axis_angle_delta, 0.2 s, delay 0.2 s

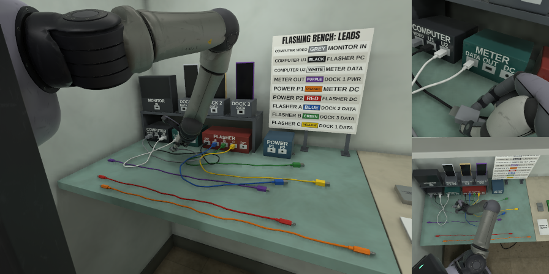R 509 -268 40, 31 55 -77, 87 -49 0, 8, tips 12 25 105, 13 52 106, 5 38 53, -8 36 47. Base. Camera -330 -268 362, 94 -13 -33, -16 -99 -5

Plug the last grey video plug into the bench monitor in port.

position: -3.0 1.6 0.2; rotation: -0.02 0.02 -1.00 19.6; gripper: 0.0; thumb: 0.1 1.4 -0.5; index: 0.2 -1.3 -0.5; middle: 0.0 0.0 0.0; ring: 0.0 0.0 0.0
base: 0.0 0.0 0.0
